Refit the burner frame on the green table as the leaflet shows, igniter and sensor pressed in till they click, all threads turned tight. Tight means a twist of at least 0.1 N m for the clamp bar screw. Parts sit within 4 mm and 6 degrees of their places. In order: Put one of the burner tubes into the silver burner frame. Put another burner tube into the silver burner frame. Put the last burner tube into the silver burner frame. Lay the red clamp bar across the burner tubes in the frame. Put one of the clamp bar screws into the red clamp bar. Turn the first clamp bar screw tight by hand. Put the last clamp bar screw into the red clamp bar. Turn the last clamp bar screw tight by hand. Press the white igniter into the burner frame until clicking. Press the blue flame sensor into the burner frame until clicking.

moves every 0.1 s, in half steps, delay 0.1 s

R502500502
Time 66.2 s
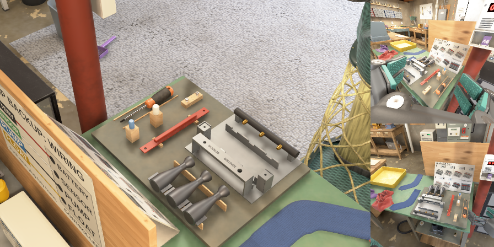C546 R509689577486529405405523521112e611689709

hold
R502500498
R498500494498500500500
R497498492496500500500
R495498490494500500500
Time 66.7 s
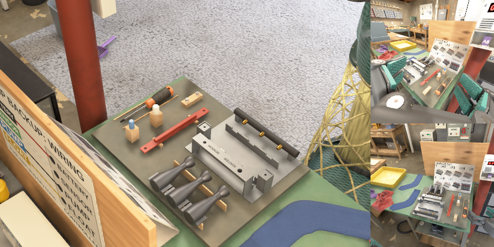C546 R509689576486529405405523521112e610689709

R493496485494500500500e463494491
R489494481494500500500e459490491
R488494475492498499500e456494493
R488494473490498499500e451500488
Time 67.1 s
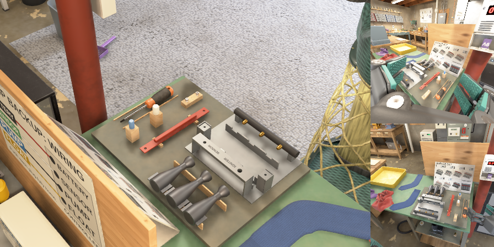C546 R507688573486525404405525520112e606690708

R484494471490500499500e447500486
R482492467488500497500e445500486
R481492462488502497500e443502484
R479490458488502497500e439498481
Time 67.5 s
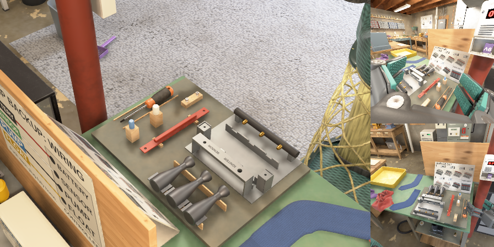C546 R503686566488517402405528517112e598691706

R479492456486500497500e435500479
R477494454486502495500e430502473
R476492450488502495500e432502475
R474492446488502495500e428500471
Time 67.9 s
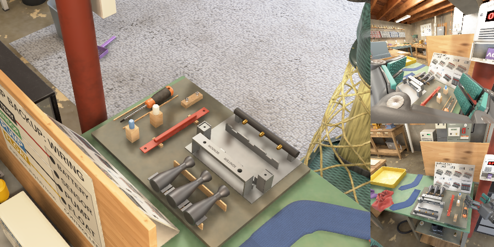C546 R498684556487508401407532515112e587692703

R474494442486504493500e424500466
R472498440488504493500e423502462
R471498438488504493500e419502456
R473498434489506491500
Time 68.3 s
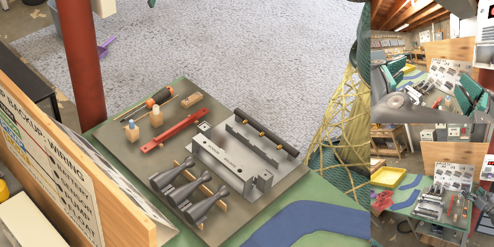C546 R491683542486500401409538513112e573694697

R475504432491506489500
R475504428493506489500e420496448
R473510426495508490500e420490444
R476514422497508490500
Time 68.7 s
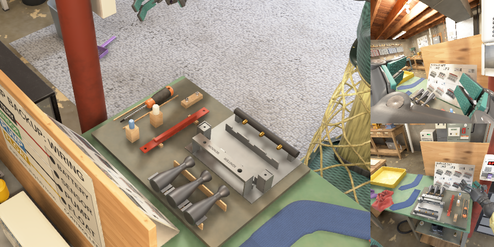C546 R484682527482494402412546513112e558694688

R478514420499506488500
R482518418501506488500
R484522417503508488500
R488528415505508488500
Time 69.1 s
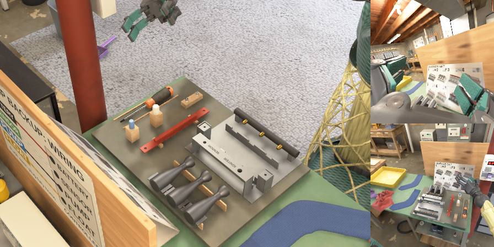C546 R479686509478495403417554516112e543693676

R490530415507508488500
R494534415509508489500e434488417
R500538414511508489500e436490415
R504540414513506489500e438486413
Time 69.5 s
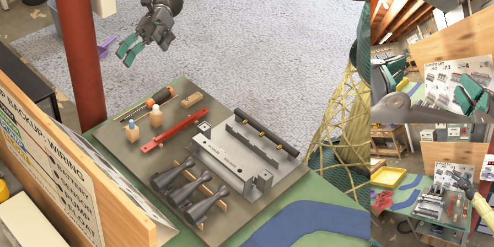C546 R476692489472502404424560523112e529691661

R508542416515506491500
R514544421519506491500
R518546423521506492500
R522548425521504494500
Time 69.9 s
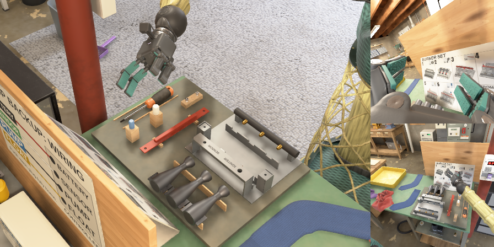C546 R477702470469515406430563533112e518688644

R525548428521504494500
R527548434523504494500e463472405
R531548438524502496500e467468403
R532546442526502498500
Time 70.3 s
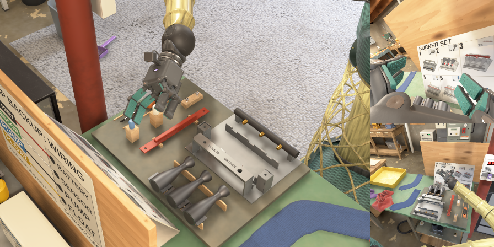C546 R481713454468531411434560545112e510683626

R534544448526502498500
R534540452524502498500
R535538459526502498500
R535534462526502500500
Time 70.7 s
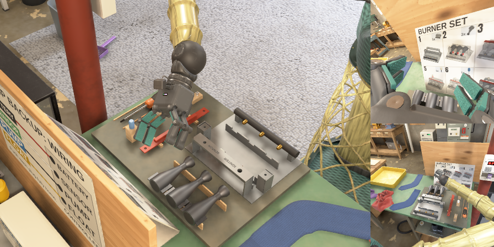C546 R488723442467548419436552557112e505677609

R535532466526502502500
R534530470526500502500
R536528475526500502500
R536524479526500502500
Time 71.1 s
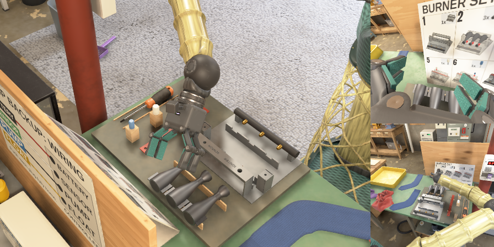C546 R495730434466563430436539566112e503671593

R533520482524500502500
R533520486522500502500
R531520488522498502500
R529516490522498502500
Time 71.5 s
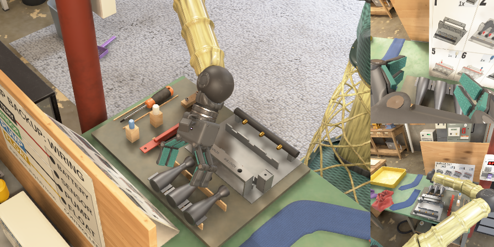C546 R502735429466574442435526572112e504665580

R529514492520498503500
R529512494518498503500
R526510496516500501500
R522508498516500501500
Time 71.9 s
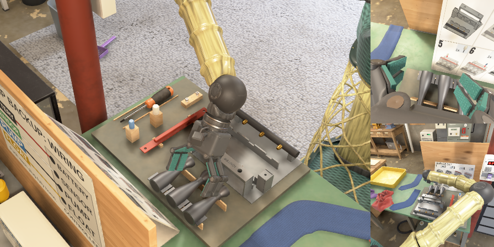C546 R508738427465581454434513574112e505661570

R520508498514498501500
R518506499512498503500
R516504501510498503500
R512504501508500501500
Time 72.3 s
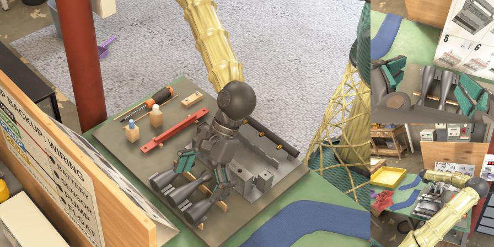C546 R513740427464585462433505574112e506658563

R510504501506500500500
R508502501506500500500
R506500500
hold
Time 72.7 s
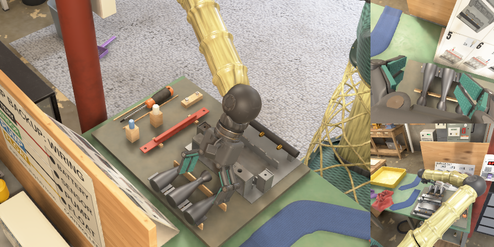C546 R514741426464587467433501574112e507656559

hold
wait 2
R504500502
hold
R504500502
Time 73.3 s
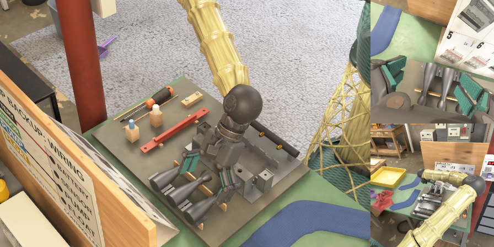C546 R515741426464587467433500574112e507656559

hold
hold
R502502502500500502460
R502516502500500502460
R502530502500500500460
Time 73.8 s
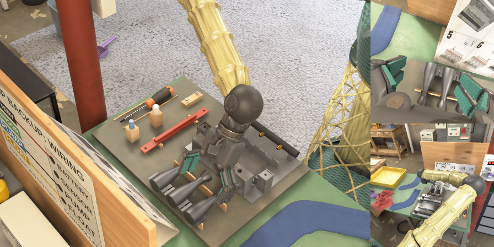C546 R515741427463587467433500574108e507656559

R500538502500500500460
R500538504500500500476
R502538504
R502536502
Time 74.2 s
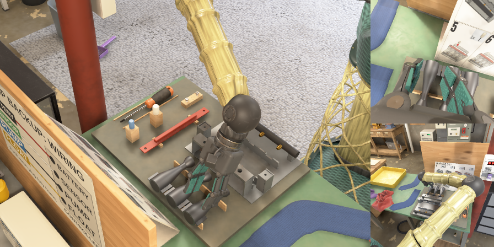C546 R515750427464587467433500574052e507659557

R504542502
R504544502
R502534502
R502522502
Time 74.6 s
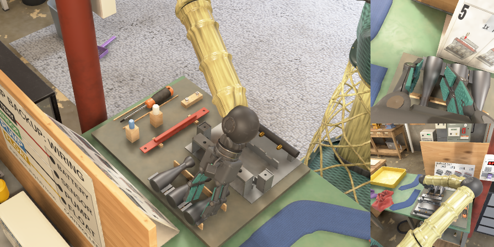C546 R515759427464587467433500574052e507663555

R502510502
hold
R502500500
R502500500500500500476
hold
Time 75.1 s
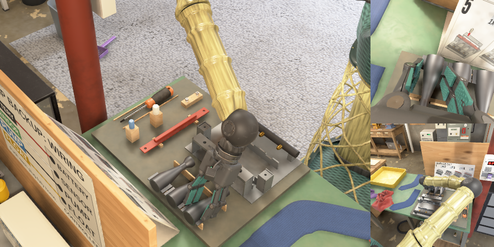C546 R515761427464587467433500574052e507664555

hold
R502500502
hold
hold
hold
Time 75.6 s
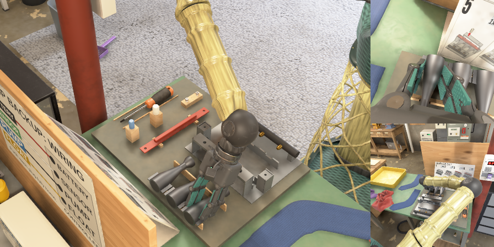C546 R515761427464587467433500574041e507664555

hold
R502458502
R502420502
R510418507
R517440513e504484504
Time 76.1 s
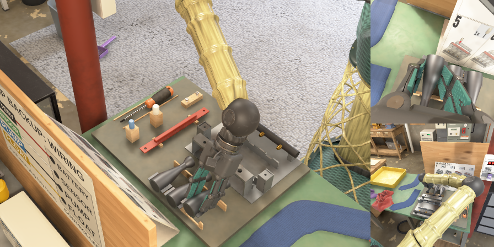C546 R515750427464587467433500574041e507660557

R525462520e499496510
R534480533e499496510
R551488548e499494516
R566496559e499498518
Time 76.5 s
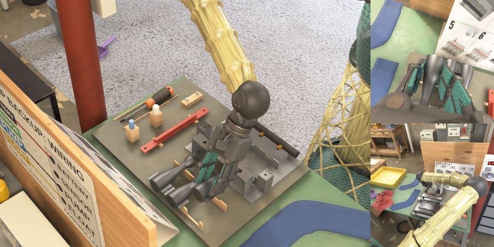C546 R521742433464587467433500574041e507657562

R573502564e497504520
R573504566
R573502566
R573502566
